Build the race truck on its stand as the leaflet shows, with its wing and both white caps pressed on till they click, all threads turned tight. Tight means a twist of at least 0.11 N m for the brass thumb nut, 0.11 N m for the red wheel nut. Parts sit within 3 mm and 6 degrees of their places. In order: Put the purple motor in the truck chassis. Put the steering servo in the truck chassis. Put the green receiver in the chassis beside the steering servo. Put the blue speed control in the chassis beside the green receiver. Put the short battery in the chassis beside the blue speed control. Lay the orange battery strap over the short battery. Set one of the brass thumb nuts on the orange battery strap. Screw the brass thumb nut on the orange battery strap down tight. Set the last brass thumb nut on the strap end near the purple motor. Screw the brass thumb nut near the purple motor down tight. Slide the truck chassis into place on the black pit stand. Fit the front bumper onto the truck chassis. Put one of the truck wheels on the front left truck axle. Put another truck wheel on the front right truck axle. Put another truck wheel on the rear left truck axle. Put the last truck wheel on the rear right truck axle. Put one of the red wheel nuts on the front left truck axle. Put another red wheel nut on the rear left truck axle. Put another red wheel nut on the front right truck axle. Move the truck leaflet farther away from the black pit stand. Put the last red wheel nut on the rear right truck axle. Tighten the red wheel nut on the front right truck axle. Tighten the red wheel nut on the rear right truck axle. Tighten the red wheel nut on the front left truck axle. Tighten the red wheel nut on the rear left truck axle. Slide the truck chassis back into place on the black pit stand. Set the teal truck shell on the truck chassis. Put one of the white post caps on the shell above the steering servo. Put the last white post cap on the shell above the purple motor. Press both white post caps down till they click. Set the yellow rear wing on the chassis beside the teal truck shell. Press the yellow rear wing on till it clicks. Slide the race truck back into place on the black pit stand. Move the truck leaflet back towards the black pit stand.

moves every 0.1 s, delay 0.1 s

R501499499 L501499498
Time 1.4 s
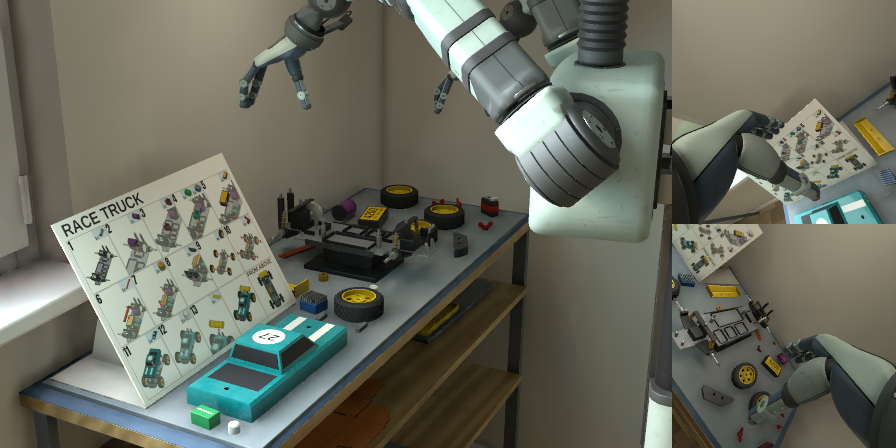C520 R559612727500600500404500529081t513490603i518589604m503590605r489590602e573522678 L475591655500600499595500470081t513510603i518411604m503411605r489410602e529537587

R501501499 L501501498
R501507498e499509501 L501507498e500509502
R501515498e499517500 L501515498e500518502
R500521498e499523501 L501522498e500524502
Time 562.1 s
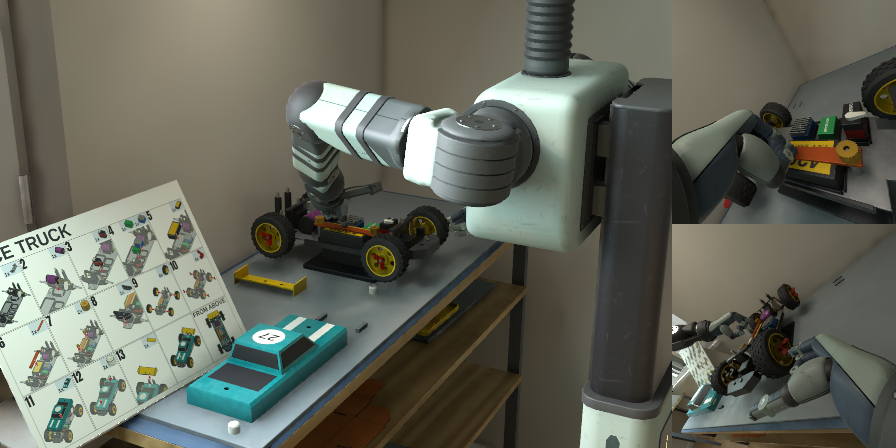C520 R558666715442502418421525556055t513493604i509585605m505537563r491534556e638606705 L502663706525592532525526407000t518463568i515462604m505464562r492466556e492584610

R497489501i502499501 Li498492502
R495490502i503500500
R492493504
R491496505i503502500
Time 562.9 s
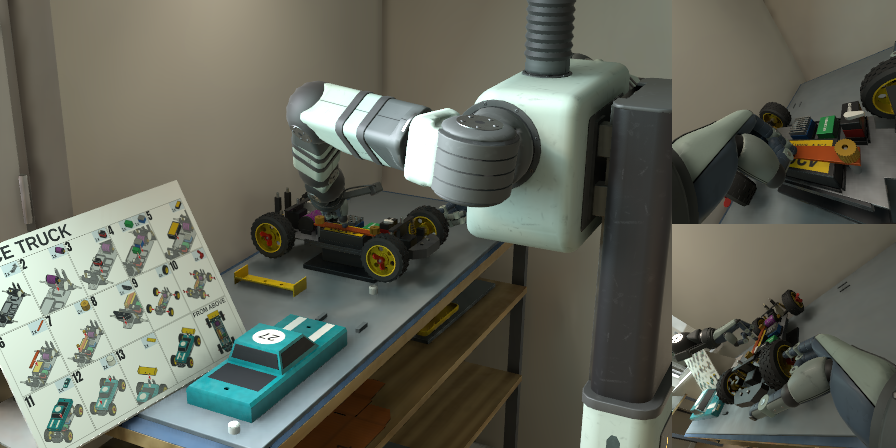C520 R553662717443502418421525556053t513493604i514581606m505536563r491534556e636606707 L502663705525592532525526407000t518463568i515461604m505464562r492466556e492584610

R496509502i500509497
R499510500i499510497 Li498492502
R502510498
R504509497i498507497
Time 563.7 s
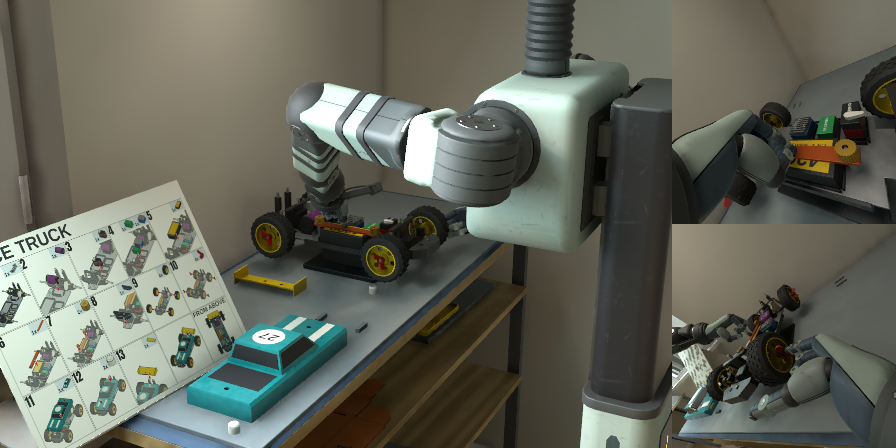C520 R555668716443502418421524556058t513493604i515591603m505536563r491534556e637610705 L502663705525591532525526407000t518463568i515461604m505464562r492466556e492584610

R508495495i496495501
R507492496i497493503
R504491497i499490503
R501490498i500489504
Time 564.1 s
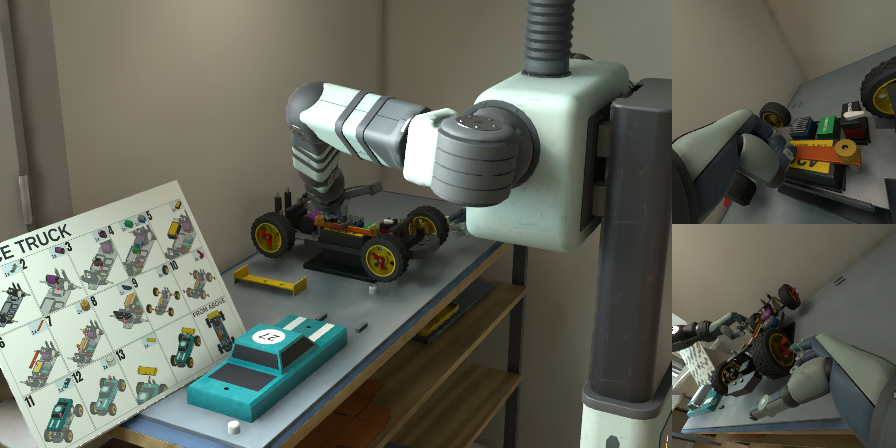C520 R557666715442502418421525556059t513493604i510594602m505536563r491534556e638607705 L502663705525592532525526407000t518463568i515462604m505464562r492466556e492584610

R498489498i501489504 Li498490502
R496489499i503489504 Li498490502
R493491502i503495502 Li498490502
R491495504i503499501 Li498489502
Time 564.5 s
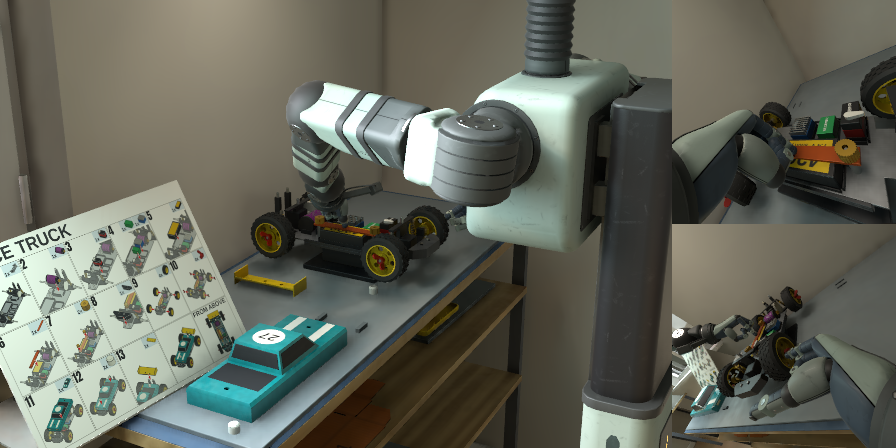C520 R557663715443502418421525556053t513493604i510581606m505536563r491534556e637604707 L502663705525592532525526407000t518463568i515461604m505464562r492466556e492584610

R491499505i503502500 Li498489502
R492502505i502504499 Li498488502
R493505504i501506499 Li498488502
R494507503i500507498 Li498487502
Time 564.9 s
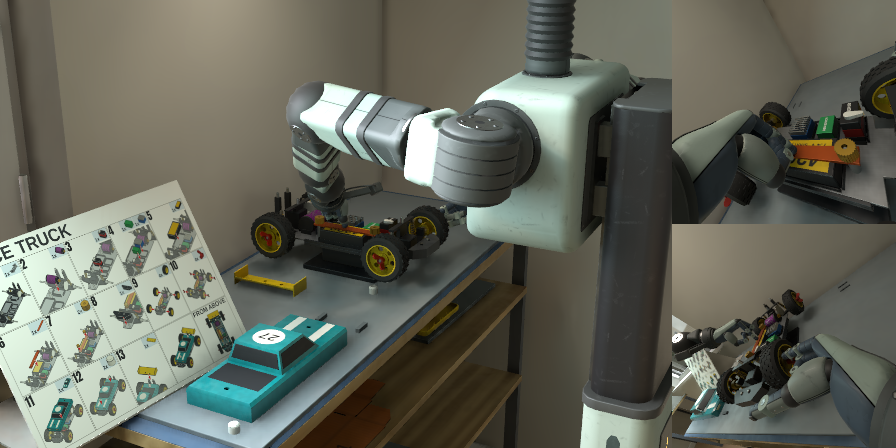C520 R553662717443502418421525556052t513493604i514578607m505536563r491534556e636606707 L502663705525592532525526407000t518463568i515460604m505464562r492466556e492584610

R496510502i500509497
R498511501i499509497 Li497485503
R501510499i498510497
R504510497i498509497
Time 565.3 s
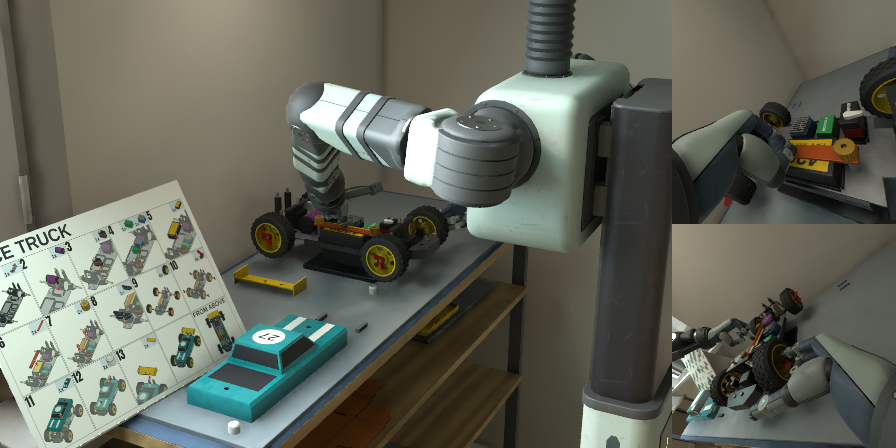C520 R552666718443502418421524556054t513493604i515582606m505536563r491534556e635610706 L502663705525592532525526407000t518463568i514459605m505464562r492466556e492584610

R507508496i497507497
R508506496
R509503495
R510500494i496500500
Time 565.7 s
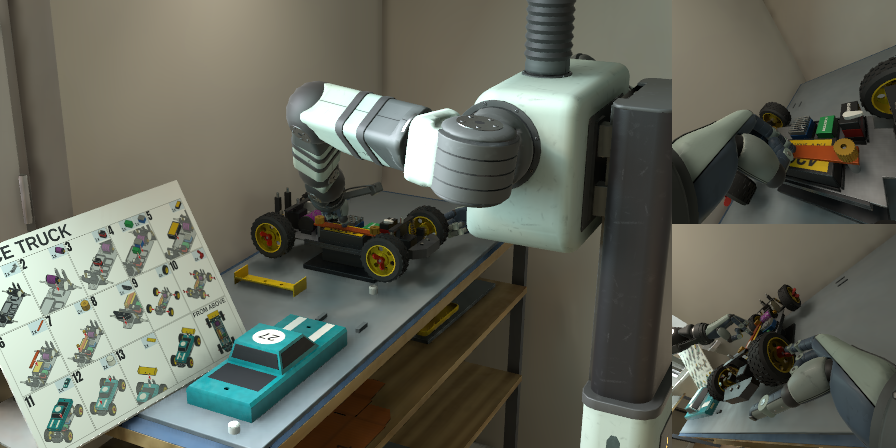C520 R554668716443502418421524556058t513493604i516590604m505536563r491534556e636610705 L502663705525591532525526407000t518463568i514458605m505464562r492466556e492584610

R509496495i496498500
R507494495i495495501
Ri496492503
R503498498i498490504 Li498488502
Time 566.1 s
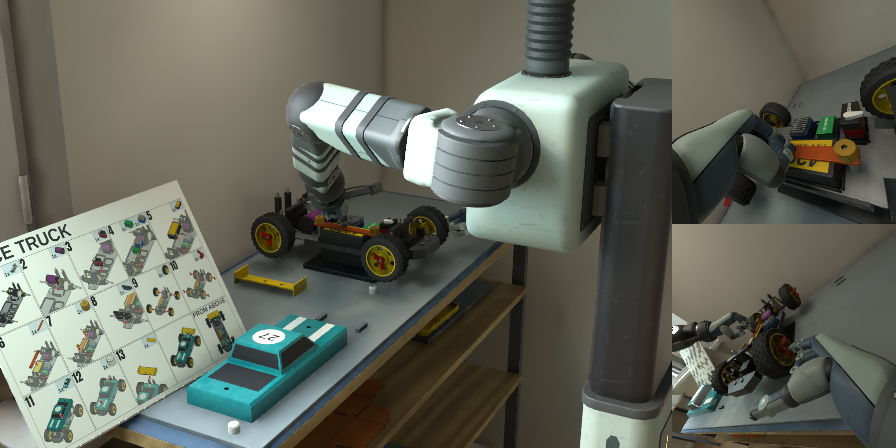C520 R557667715442502418421525556060t513493604i511594601m505536563r491534556e638607705 L502663705525591532524526407000t518463568i514458605m505464562r492466556e492584610

R502499498i500488504
Ri501487504
Ri502490503
R499497500i503494502
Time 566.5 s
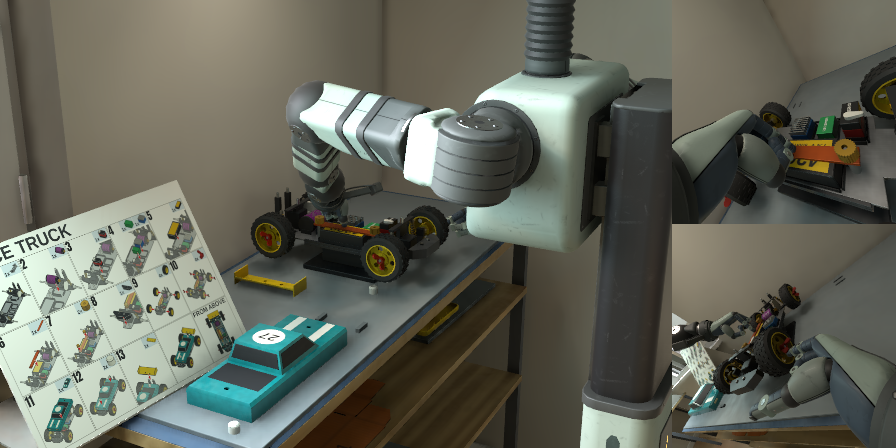C520 R558667714442502418421525556054t513493604i510583605m505536563r491534556e638607705 L502663705525592532525526407000t518463568i514457605m505464562r492466556e492584610

R499493500
R498491500i503500501
R497491501i502502500
R496492502i502503500
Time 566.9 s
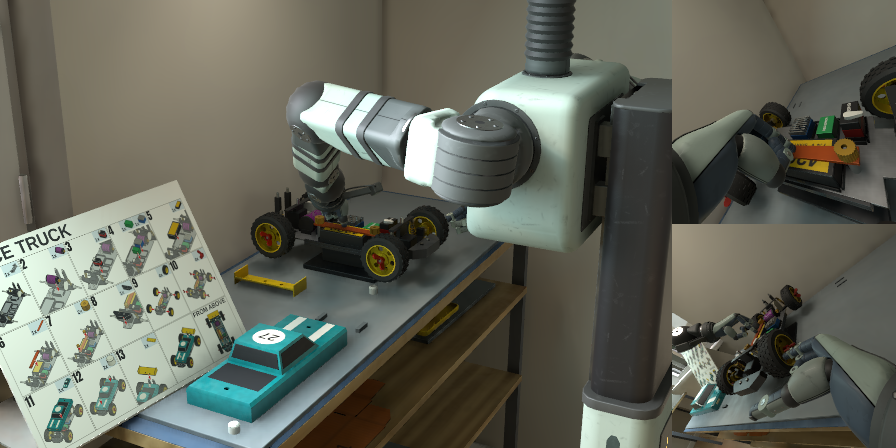C520 R557664714443502418421525556053t513493604i512580606m505536563r491534556e638604706 L502663705525591532525526407000t518463568i514457605m505464562r492466556e492584610

Ri502503499
Ri502504499 Li498489501
Ri501505499
Ri500506498
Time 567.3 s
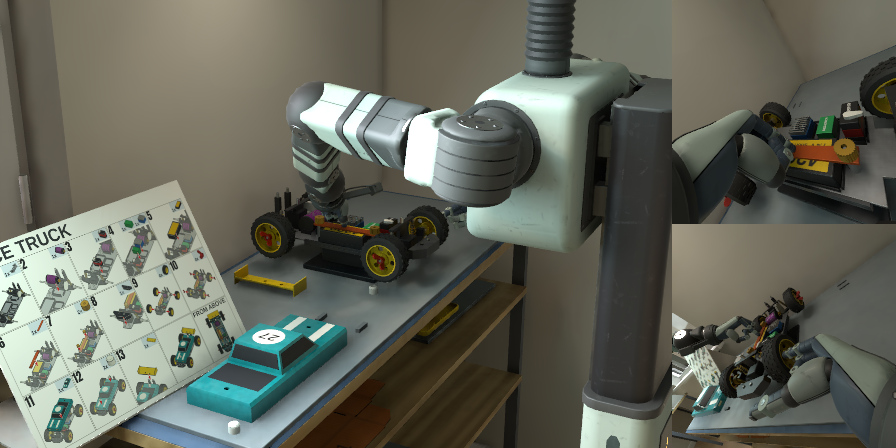C520 R557662715443502418421525556053t513493604i514581606m505536563r491534556e638604707 L502663705525592532525526407000t518463568i514457605m505464562r492466556e492584610

Ri499506498
Ri499507498 Li498490501
R498500501i498507498
R497499502i498508497
R495498503i498509497
R494499503i498509497
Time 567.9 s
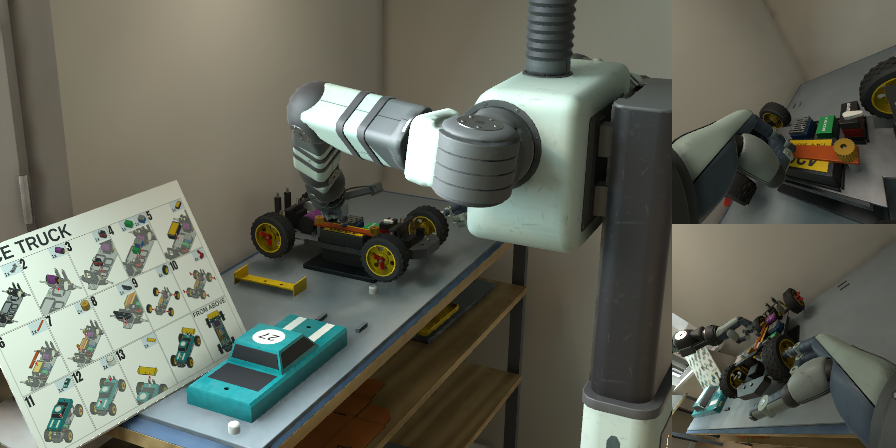C520 R556662715443502418421525556054t513493604i513582606m505536563r491534556e637604707 L502663705525592532525526407000t518463568i514457605m505464562r492466556e492584610

Ri498510496 Li498491501
hold
hold
R498501502
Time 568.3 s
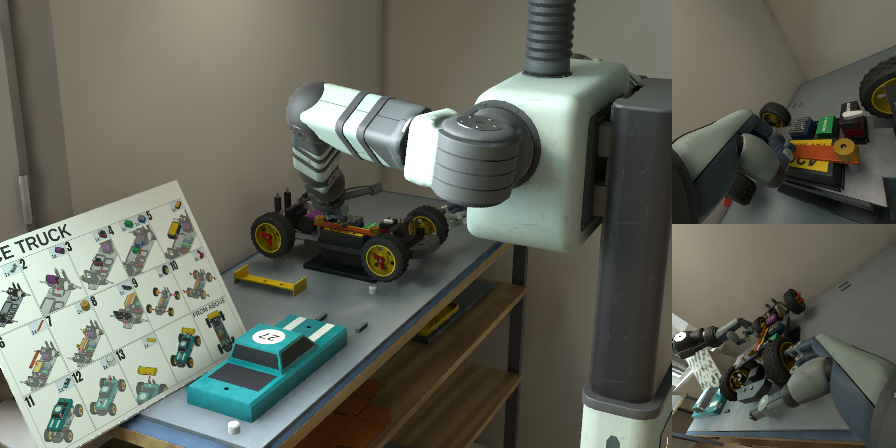C520 R555662715443502418421525556055t513493604i513585605m505536563r491534556e637604707 L502663705525591532525526407000t518463568i514457605m505464562r492466556e492584610

R496501503 Li499492501
R495501503
R495501503
Ri499510496
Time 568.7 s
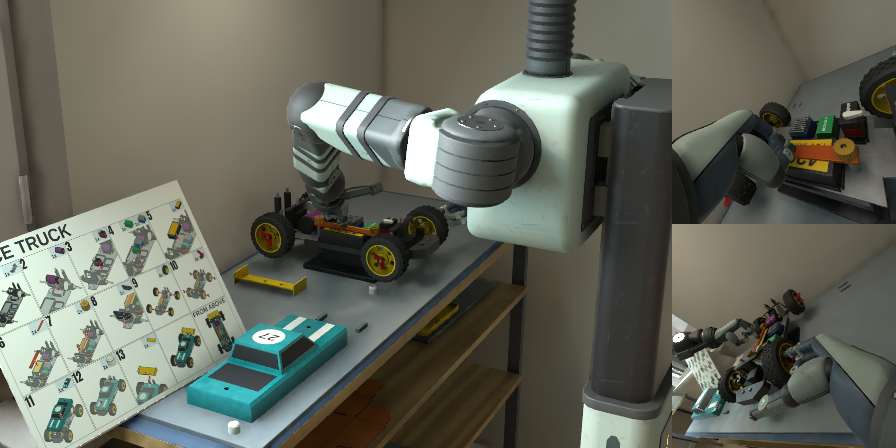C520 R554662716443502418421525556054t513493604i512582606m505536563r491534556e637605707 L502663705525592532525526407000t518463568i514457605m505464562r492466556e492584610

Ri499512496
Ri499513495
Ri499514495
R498501500i499514495
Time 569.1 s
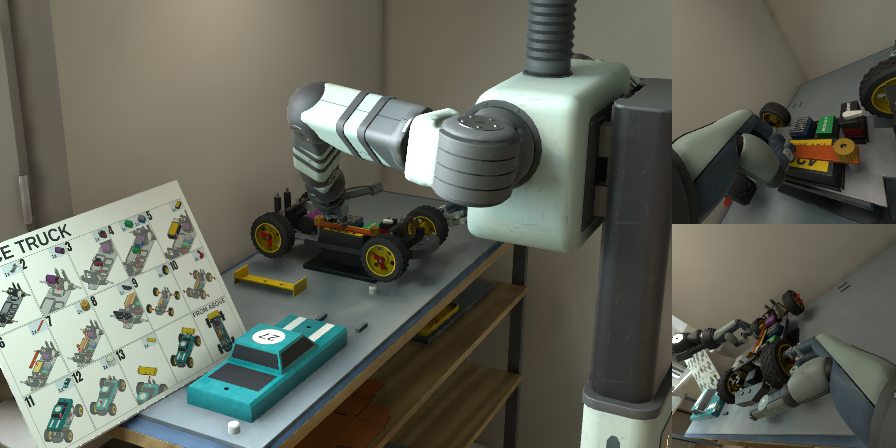C520 R554662716443502418421525556053t513493604i512582606m505536563r491534556e637605707 L502663705524592532525526407000t518463568i514457605m505464562r492466556e492584610

R501500498i499514494 Li499493501
R504500496i499515494
R506501496
R507503498
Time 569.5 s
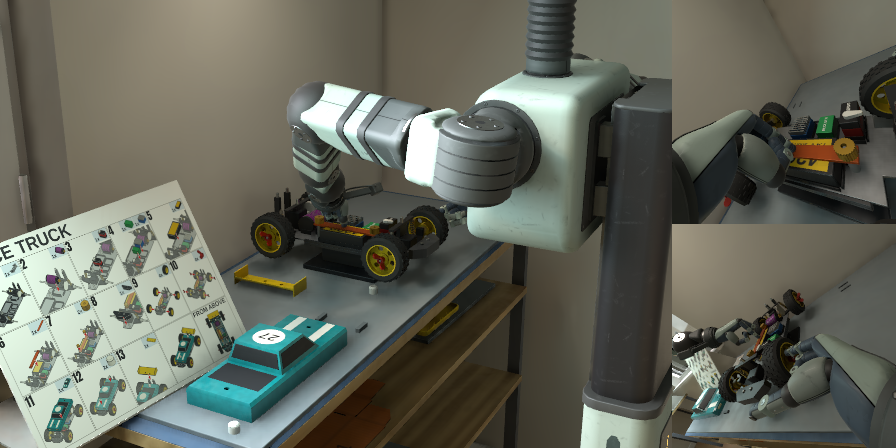C520 R555662715443502418421525556057t513493604i513589604m505536563r491534556e637604707 L502663705525591532525526407000t518463568i514457605m505464562r492466556e492584610

R507503504i499507497
R508501510i500504498 L501508498i498493501
R508500514i500501499 L501500498
R508500514i500494503 L501490498
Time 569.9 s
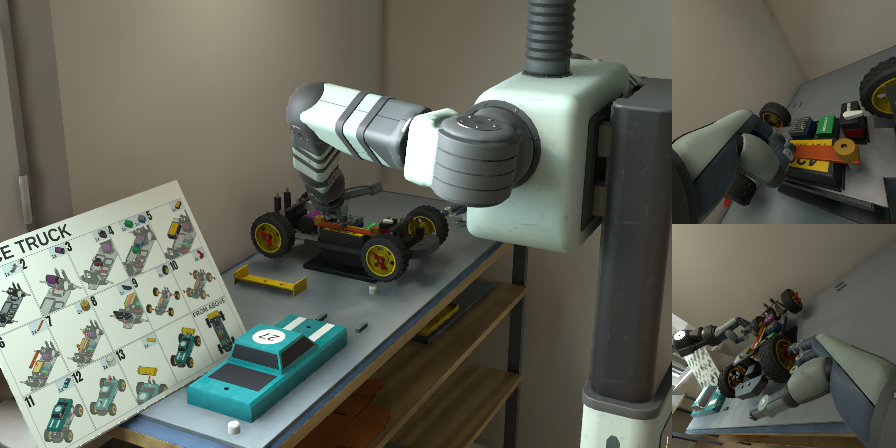C520 R558663717443502418421525556060t513493604i512595601m505536563r491534556e638604706 L502663705525592532525526407000t518463568i514457605m505464562r492466556e492584610

R505499508i500491504 L500480499
L501476498i500502499
L501483496i501505499
L501493497i501504499
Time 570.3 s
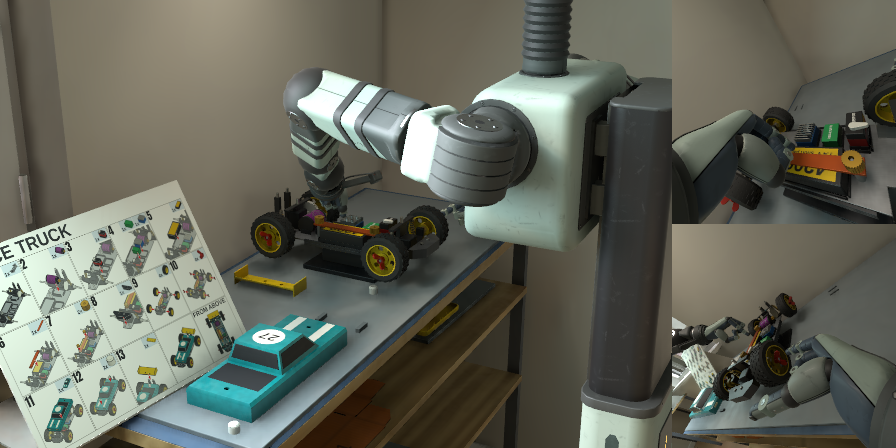C520 R560663721443502418421525556056t513493604i512587604m505536563r491534556e638605706 L502656705525592530524524406000t518463568i514457605m505464562r492466556e492577609

hold
hold
hold
R501499498
